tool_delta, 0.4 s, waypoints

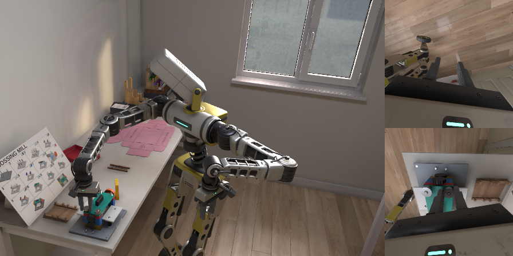R -390 957 1132, 0 100 0, -100 0 -1, 24. L 108 843 999, -1 100 1, -70 0 -72, 40. Base. Camera 1072, 3 44 90, 100 -6 0

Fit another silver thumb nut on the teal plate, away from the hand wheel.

R501500502499500582489 L499501501500499500500 B500500500
